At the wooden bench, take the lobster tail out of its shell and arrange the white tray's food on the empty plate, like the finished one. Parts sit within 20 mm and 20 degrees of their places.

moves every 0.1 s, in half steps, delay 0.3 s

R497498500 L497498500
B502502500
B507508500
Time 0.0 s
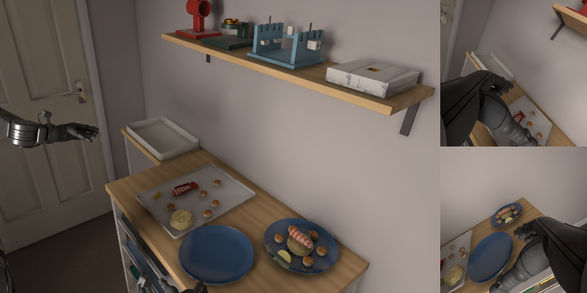C529 R482664380484543589598518509081t513490603i518589604m503590605r489590602l476588586e417684299 L396623493593536509514489402081t513510603i518411604m503411605r489410602l476412586e294611501

B515517499
B523526499
B530533499
B535539499
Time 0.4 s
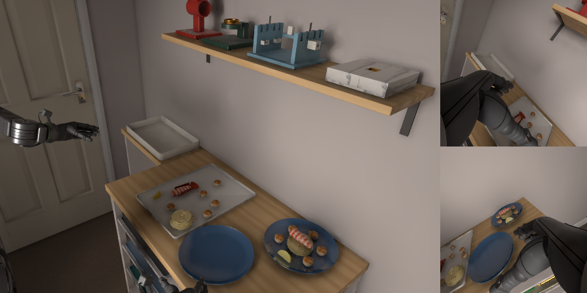C529 R482664383484542589598518509081t513490603i518589604m503590605r489590602l476588586e417684304 L396622495593536509514490401081t513510603i518411604m503411605r489410602l476412586e294611506

L500502503 B539545499
B542549499
L497500500 B544550498
B545551498
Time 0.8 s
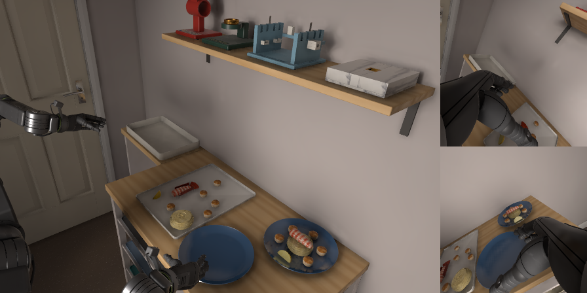C529 R483664405484543589598518509081t513490603i518589604m503590605r489590602l476588586e417684325 L397623518593536509513489402081t513510603i518411604m503411605r489410602l476412586e295611527

B545550498
B543548499
B539544499
B534539499
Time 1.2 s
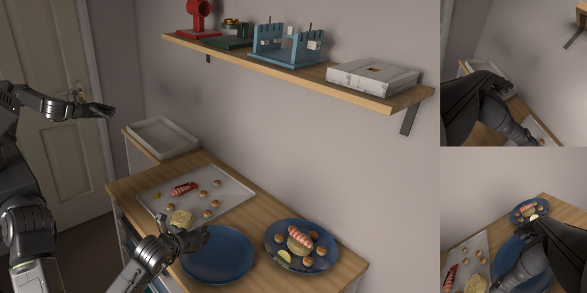C529 R483664433485543589598518508081t513490603i518589604m503590605r489590602l476588586e417684353 L398623547593536508513489401081t513510603i518411604m503411605r489410602l476412586e296611556

B529532499
B522525499
B515517499
B507508500
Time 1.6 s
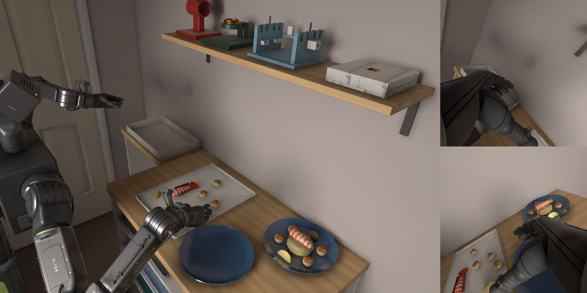C529 R484664456485543589598518508081t513490603i518589604m503590605r489590602l476588586e418684375 L399623570593536508512489401081t513510603i518411604m503411605r489410602l476412586e297611579

hold
hold
hold
hold
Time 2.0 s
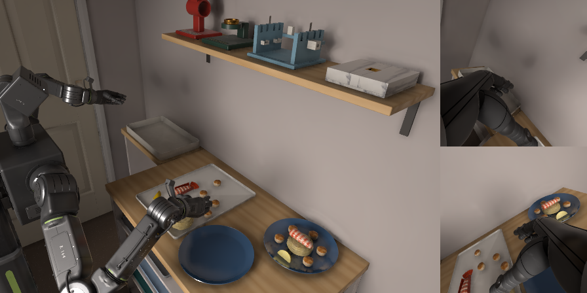C529 R484664462485543589598518508081t513490603i518589604m503590605r489590602l476588586e418684381 L399623575593536508512489401081t513510603i518411604m503411605r489410602l476412586e297611585

hold
hold
hold
hold
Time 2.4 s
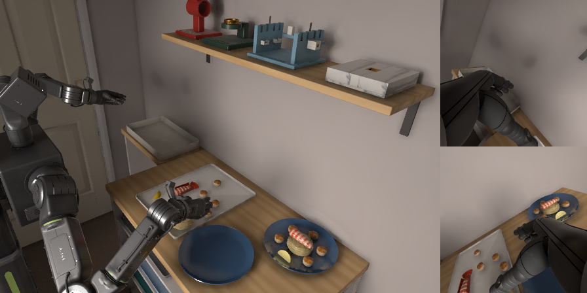C529 R484664461485543589598518508081t513490603i518589604m503590605r489590602l476588586e418684381 L400623575593536508513489401081t513510603i518411604m503411605r489410602l476412586e298611585

hold
hold
hold
R504502499
R517512501500502500500e506512513
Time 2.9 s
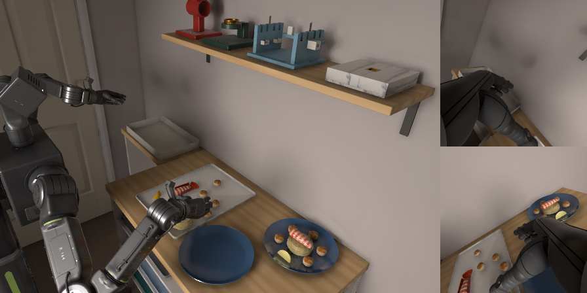C529 R484664461485543589598518508081t513490603i518589604m503590605r489590602l476588586e418684381 L399623575593536508513489401081t513510603i518411604m503411605r489410602l476412586e298611585

R537528505503504500500e513526529
R556548514503506500500e520540549
R572566529e530550570
R581582554497502500500e541554590
R582596585493496501500e554552613
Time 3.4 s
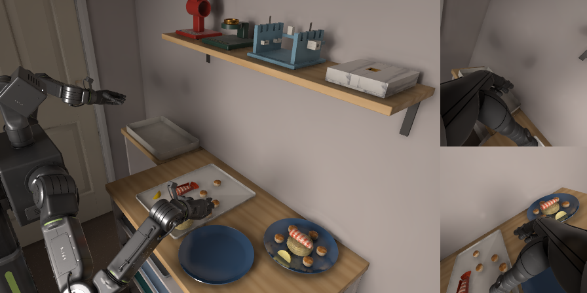C529 R488667461486542589598518507081t513490603i518589604m503590605r489590602l476588586e419687384 L399623575593536508513489401081t513510603i518411604m503411605r489410602l476412586e298611585

R579602623486490499500e564544634
R568600665479482495500e573530652
R552586701474474489500e581510667
R534566725466466480500e582488677
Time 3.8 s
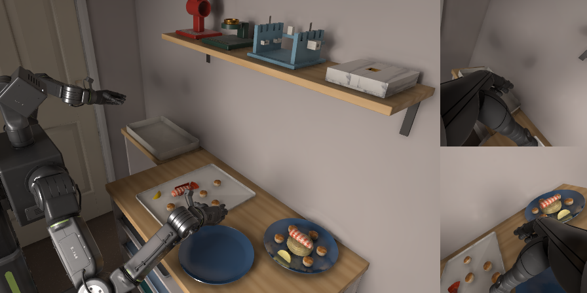C529 R500680470486543589598519507081t513490603i518589604m503590605r489590602l476588586e427695400 L399623575593536508513489401081t513510603i518411604m503411605r489410602l476412586e298611585

R516540736459460472500e580464678
R501512731452458465500
R492488712450458456500
R489468685450460454500
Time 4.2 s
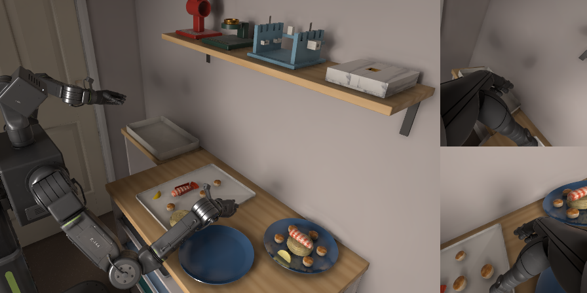C529 R509694500476556579597515519081t513490603i518589604m503590605r489590602l476588586e439695427 L400623575593536508513489401081t513510603i518411604m503411605r489410602l476412586e298611585

R491458651453466451500
R493452617458472454500e529416601
R496456585465478461500e519428577
R497464554476486470500e514446552
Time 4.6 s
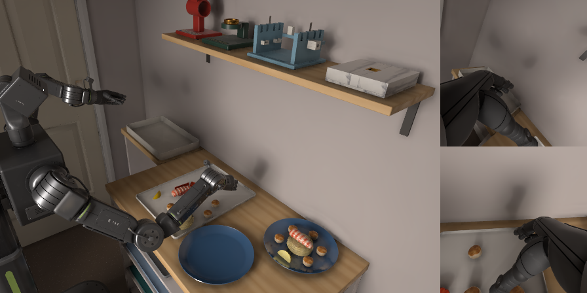C529 R508695533474579555592502539081t513490603i518589604m503590605r489590602l476588586e448683451 L399623575593536508513489401081t513510603i518411604m503411605r489410602l476412586e297611585

R499478528487492482500
R499488511
hold
R499496499499500499500
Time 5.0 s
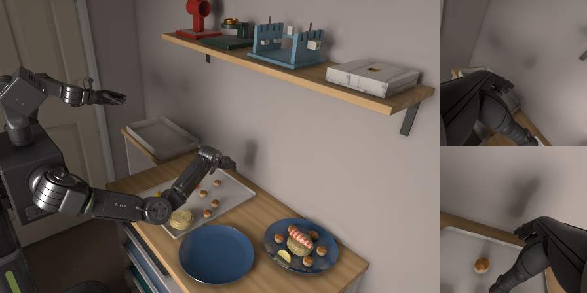C529 R508689546486592537586493550081t513490603i518589604m503590605r489590602l476588586e451674460 L399623575593536508513489401081t513510603i518411604m503411605r489410602l476412586e297611585

R499498499
hold
hold
Rm500498500
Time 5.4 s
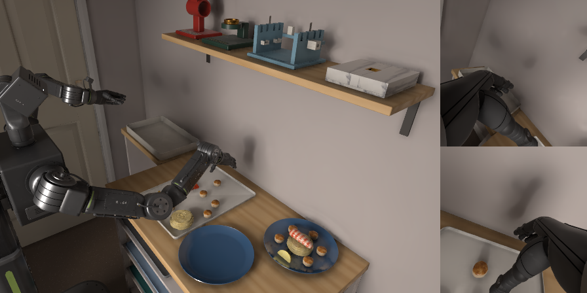C529 R508688547488593536586491551081t513490603i518589604m503590605r489590602l476588586e451673461 L399623575593536508512489401081t513510603i518411604m503411605r489410602l476412586e297611585

Ri498500500m500484499r500491501l500498501
Ri496500500m500463488r500464495l502480506
Ri496500500m501453468r502446473l505455497
Ri497500500m502464463r502456456l506448473
Rm501484473l504466460
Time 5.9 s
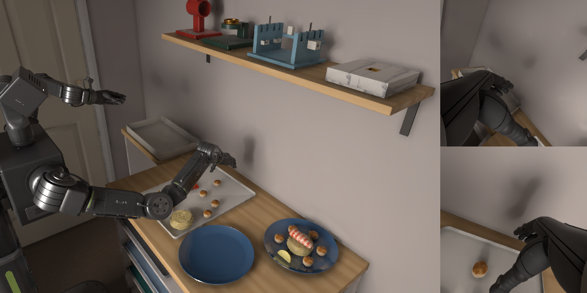C529 R508688547488593536586491551081t513490603i517589604m503580605r489585603l477586587e451673461 L399623575593536508512489401081t513510603i518411604m503411605r489410602l476412586e297611585

Rm501496488
Rm500499494l500500488
Rm500500496r500501495l500501495
R497514503t500506501i500495501m500500497r500501496
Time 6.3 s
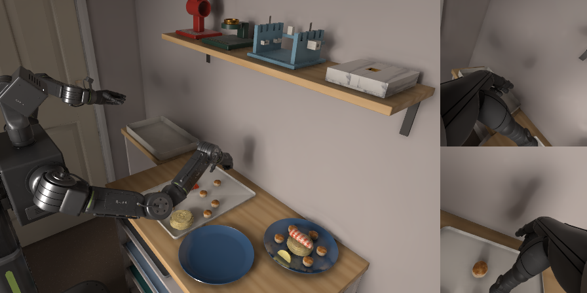C529 R508688547488593536586491551061t513490603i513589604m505537568r491533561l482531558e451673461 L399623575593536508512489401081t513510603i518411604m503411605r489410602l476412586e297611585

R492538512t500511501i500489501
R487572525t500512501i500488501
R484600536t500513500i500487500
R484614539t500504500i500495500
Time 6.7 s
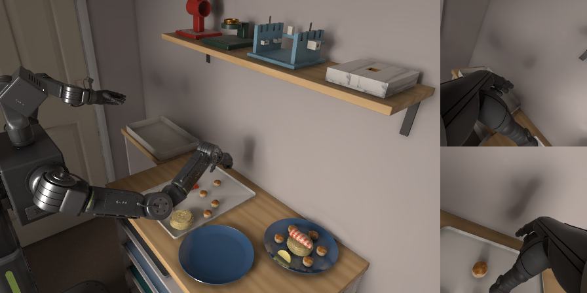C529 R508689547488593536586491551056t513493604i513586605m505537563r491534556l482533550e450674461 L399623575593536508512489401081t513510603i518411604m503411605r489410602l476412586e297611585

R482612540t500507500i500492500m500500497r500500498l500500498
R484596533i500496500m501500500r501500500l501500500
R489574526i500495500m500500501r500500501
R492546515t500503500i500495500r500500501l500500501
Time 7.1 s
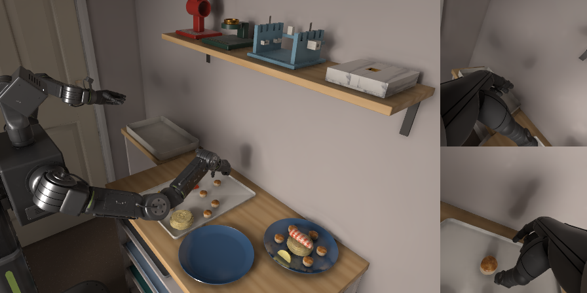C529 R506704553488593535586492551037t513505605i513573605m505537562r491534555l482533550e446678466 L399623575593536508513489401081t513510603i518411604m503411605r489410602l476412586e297611585

R495524507t500503500i500495500l500500501
Rt500504500i500495500
Rt500504500i500495500
R499498499t500504500i500495500
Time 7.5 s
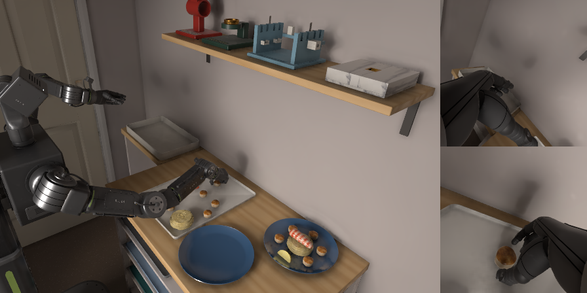C529 R504716557488593536586491551029t513510605i513566605m505537563r492534556l482533550e444679470 L399623575593536508513489401081t513510603i518411604m503411605r489410602l476412586e297611585

Rt500504500i500496500
Rt500504500i500496500
Rt499500500i500498500
Rt500504499i500496499m500500499r500500499l500500499
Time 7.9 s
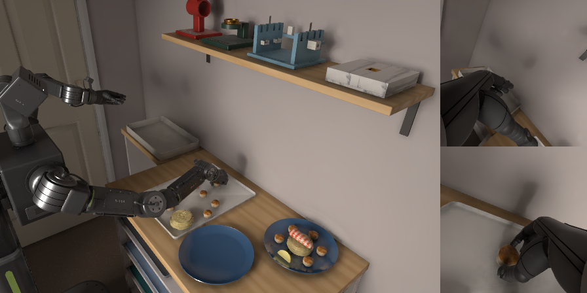C529 R504717557488593536586491551022t513514605i513560605m505537563r492534556l482533550e443679470 L399623575593536508512489401081t513510603i518411604m503411605r489410602l476412586e297611585

Rt500506499i500494499m500500497r500500497l500500498
Rt501508499i500494499
Rt501507499m500500497l501500498
Ri501494499m500500497r500500498l501500498
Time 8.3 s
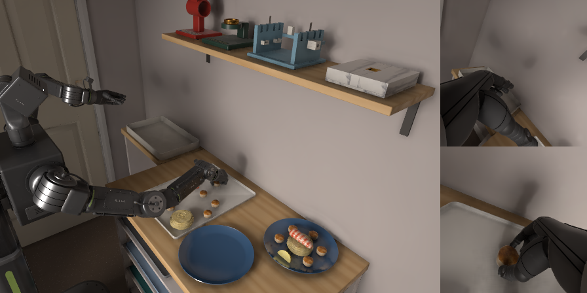C529 R504716557488593536586491551020t512515604i513559605m505537562r492534555l482533550e443679470 L399623575593536508512489401081t513510603i518411604m503411605r489410602l476412586e297611585

Rr500500498
Rm500500497r500500498l500500498
hold
hold
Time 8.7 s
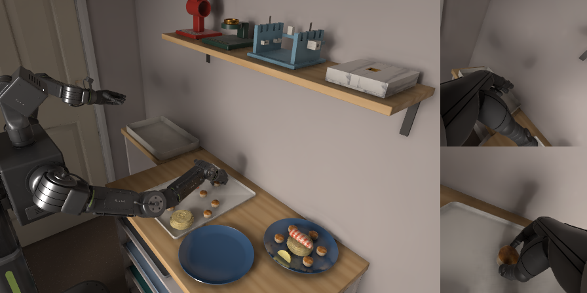C529 R504716557488593536586491551019t513516604i513559605m505537558r492534552l483533547e443679470 L399623575593536508512489401081t513510603i518411604m503411605r489410602l476412586e297611585

R499496496
R497496494r500501499l500501499
hold
hold
hold
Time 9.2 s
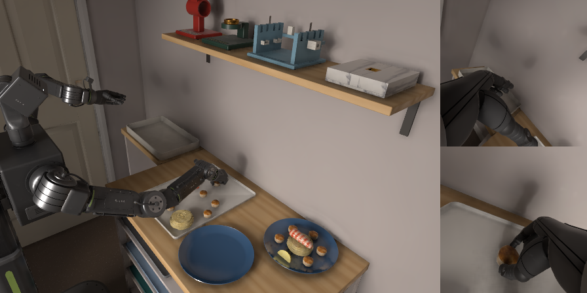C529 R504716557488593536586491551018t513517604i513559605m505537556r492534550l482533545e443679470 L399623575593536508512489401081t513510603i518411604m503411605r489410602l476412586e297611585

R499494499
R499476496
R498452489
R492430461500498500500
R487418431500496500500
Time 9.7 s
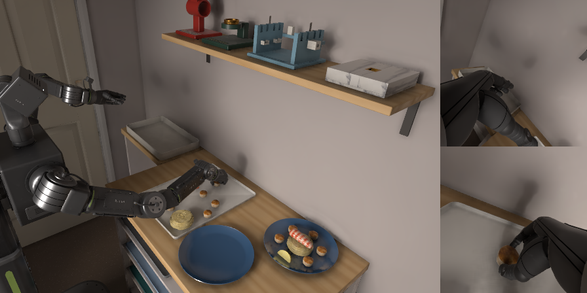C529 R504716557488593536586491551018t513517604i513559605m505537556r492535550l482534545e444679469 L399623575593536508512489401081t513510603i518411604m503411605r489410602l476412586e297611585

R478424401500494500500
R476436381501492501500
R473452368e513526375
R472464364499492501500
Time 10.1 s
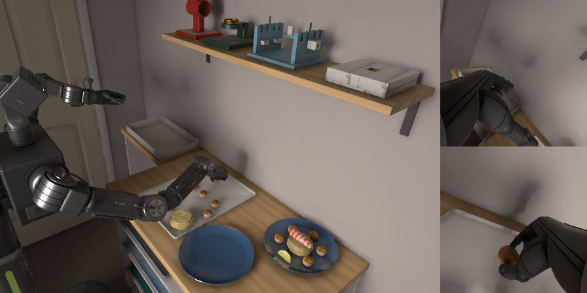C529 R503706551488593535585491551018t513517604i513559605m505537556r492535550l482534545e446682460 L399623575593536508512489401081t513510603i518411604m503411605r489410602l476412586e297611585

R470472360499492501500
R469480358499492501500
R470486357499492501500
R470490357500492500500
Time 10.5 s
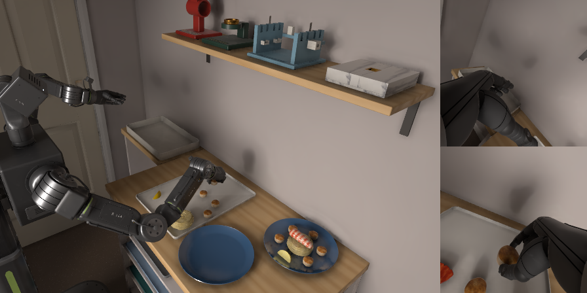C529 R500698531487593535584491554018t513517604i513559605m505537556r492535550l482534545e448686440 L399623575593536508512489401081t513510603i518411604m503411605r489410602l476412586e297611585

R470496357
R469500358500492503500
R469504358500492503500
R470506360499492501500
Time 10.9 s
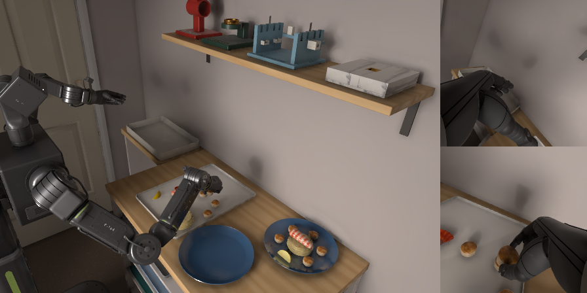C529 R496696509486593535582490557018t513517604i513559605m505537556r492535550l482534545e445687418 L399623575593536508512489401081t513510603i518411604m503411605r489410602l476412586e297611585

R470512360499492501500
R472518361499492501500e431474390
R472528364499492501500e420490408
R474536373500492500500
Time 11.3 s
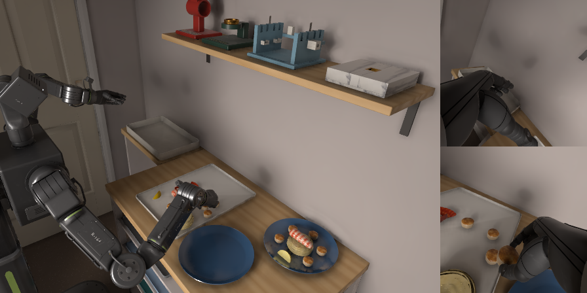C529 R491697487485593535580491560018t513517604i513559605m505537556r492535550l482534545e437682397 L399623575593536508512489401081t513510603i518411604m503411605r489410602l476412586e297611585

R480544397500492500500
R484546426
R491534457
R494520478
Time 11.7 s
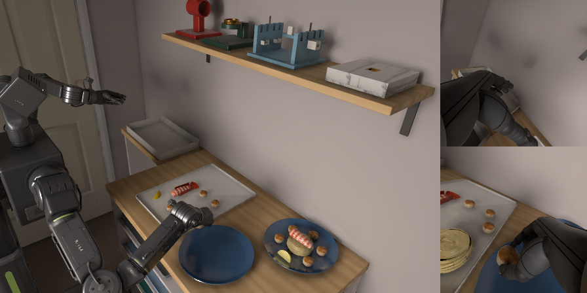C529 R487701466483592534577491563018t513517604i513559605m505537556r492535550l482534545e424682384 L399623575593536508512489401081t513510603i518411604m503411605r489410602l476412586e297611585

hold
hold
hold
hold
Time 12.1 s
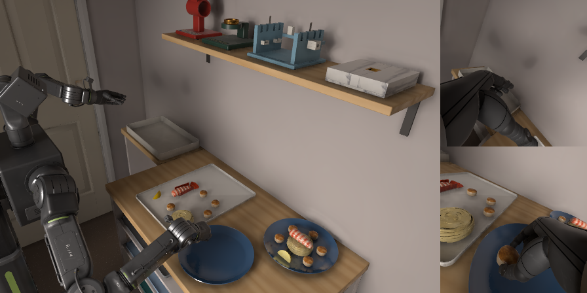C529 R486707459482592534576491564018t513517604i513559605m505537556r492535550l482534545e420684382 L399623575593536508512489401081t513510603i518411604m503411605r489410602l476412586e298611585

hold
hold
R499500501
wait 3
R499520499
R499542499497498500500
R499552499
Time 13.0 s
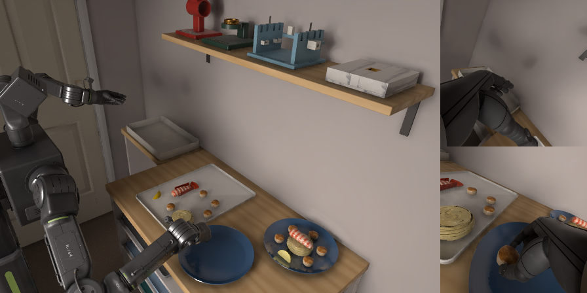C529 R486707459482592534576491565018t513517604i513559605m505537556r492535550l482534545e420684382 L399623575593536508512489401081t513510603i518411604m503411605r489410602l476412586e298611585

R499546499t500504500i500495499
R499530499t500501500i500498500
R499516499t500499500i500501500
Rt500499500i500502500
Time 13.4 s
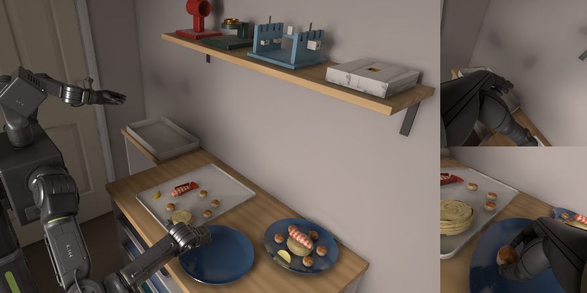C529 R486713459482593533575492565018t513517604i513559605m505537556r492535550l482534545e419686383 L399623575593536508512489401081t513510603i518411604m503411605r489410602l476412586e298611585

Rt500498500i500502500
Rt500498500i500502500
Rt500495500i500506500m500500501r500500501l500500501
Rt500497500i500506500m500500504r500499502l500499502
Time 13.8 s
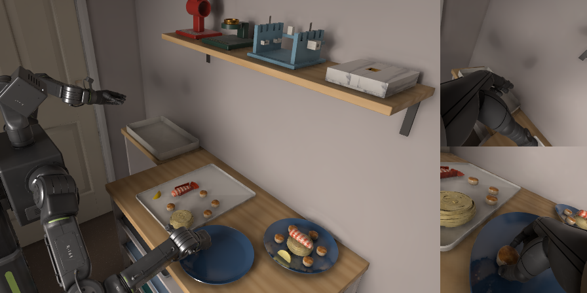C529 R486716459482593532575492565021t513515604i513560606m505537556r492535550l482534545e418686384 L399623575593536508512489401081t513510603i518411604m503411605r489410602l476412586e298611585

Rm500500505r500498503
Rl501499502
Rm500500503r500500502l501499502
Rl500500501
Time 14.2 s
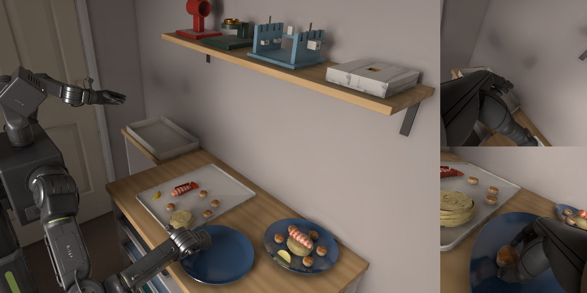C529 R486716459482593532575492565027t513511605i513566606m505537558r492534551l482533546e419686384 L399623575593536508512489401081t513510603i518411604m503411605r489410602l476412586e298611585

Rr500500501l500500502
Rr500500501
Rr500500501
hold
Rr500501501l500500501
R497494500
R499472501
R497446506
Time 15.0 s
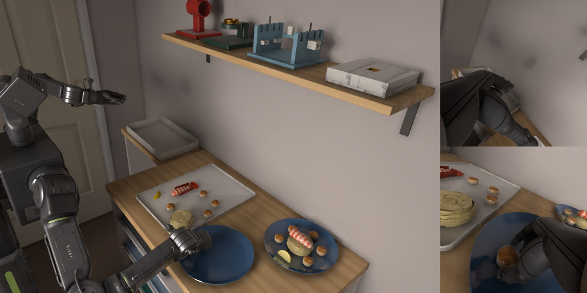C529 R486716459482593532575492565028t513511604i513567606m505537562r492533555l482532550e419686384 L399623575593536508512489401081t513510603i518411604m503411605r489410602l476412586e298611585

R496426525495490494500
R492418548488478487500t500498500i500503500
R489424574483468481500t500497500i500504500
R487436593480462478500
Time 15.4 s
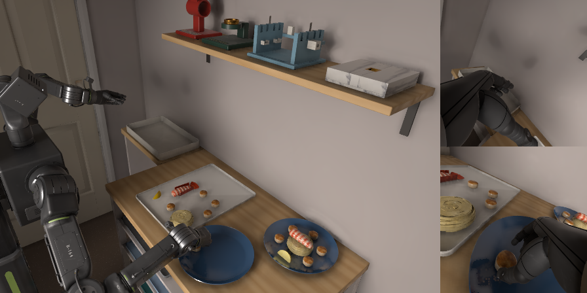C529 R486710460482593532575492566028t513511604i513567606m505537562r492534555l482532550e421684383 L399623575593536508512489401081t513510603i518411604m503411605r489410602l476412586e298611585

R486448607480462475500
R486460615482460474500
R485468621484460471500
R485476627486458470500
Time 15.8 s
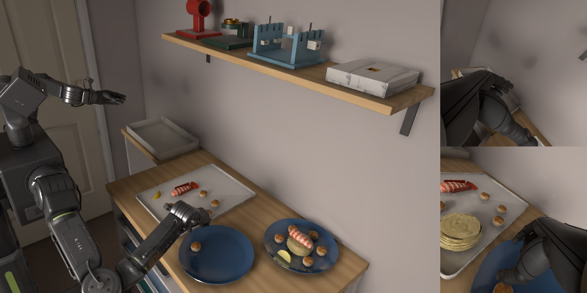C529 R484699473488597519560492579033t512508604i513571606m505537562r492534555l482532550e433676387 L399623575593536508513489401081t513510603i518411604m503411605r489410602l476412586e298611585

R483482631487458468500e562512611
R483486634489458467500e558500609
R485492632492458467500e550498609
R485498630492458467500
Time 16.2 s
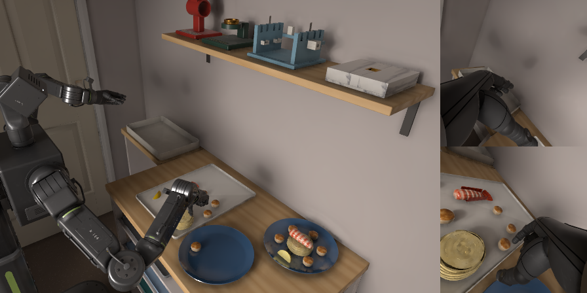C529 R483696492501600509540492591033t512508604i513571606m505537562r492534555l482532550e445677402 L399623575593536508513489401081t513510603i518411604m503411605r489410602l476412586e298611585

R485504627495458467500
R485508621496458466500
R487512614499458466500
R491518603500458465500
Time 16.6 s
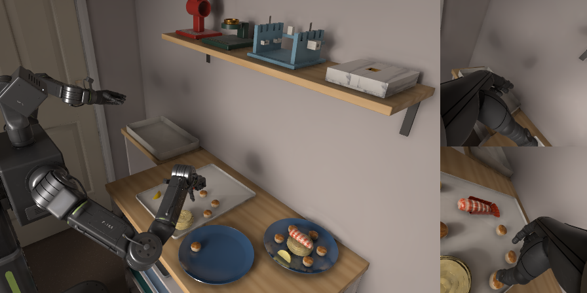C529 R482695512516599506517492598033t512508604i513571606m505537562r492534555l482532550e451677419 L399623575593536508513489401081t513510603i518411604m503411605r489410602l476412586e298611585

R496524585503460468500
R500528565504466469500
R499522541504476478500
R499514520
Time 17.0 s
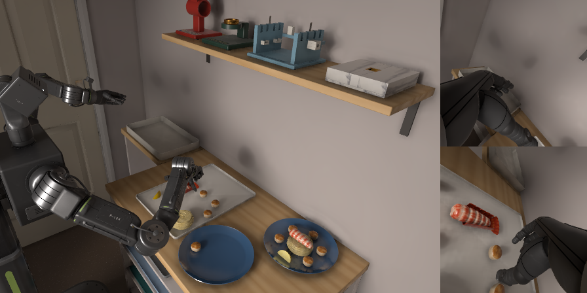C529 R481697528532594510493492599033t512508604i513571606m505537562r492534555l482532550e452679432 L399623575593536508513489401081t513510603i518411604m503411605r489410602l476412586e297611585

hold
R499502501
hold
hold
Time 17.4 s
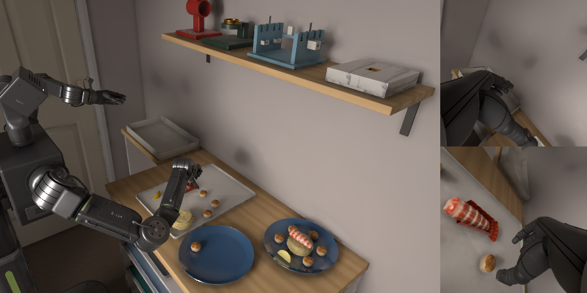C529 R481700534540591515482491598033t512508604i513571606m505537562r492534555l482532550e452680435 L399623575593536508512489401081t513510603i518411604m503411605r489410602l476412586e297611585

R508522503501498501500
R521546508
R529570511
R533576513t500503500i500498500
